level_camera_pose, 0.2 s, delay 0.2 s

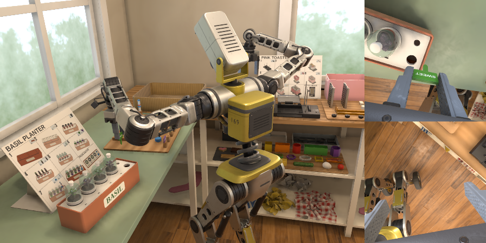R 336 466 1723, 0 100 0, 81 0 58, 110. L -287 550 1207, 1 100 1, 33 -1 94, 35. Base. Camera 1583, -2 39 92, 100 6 0
R584617681500600500581500558110 L428637552501600501533499594035 B500500500

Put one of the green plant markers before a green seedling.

L420631529501600500536500593024
